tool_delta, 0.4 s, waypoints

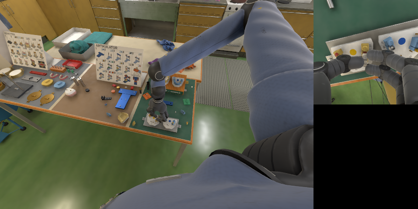R 3 723 447, -1 100 -3, 86 -1 -51, 3, tips 0 -15 159, 15 11 161, -15 10 161. Base. Head -20 52. Camera 774, 0 79 61, 100 0 0

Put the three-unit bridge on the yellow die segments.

R500500506499498497497t500503499i500497498m500497499 B500500500
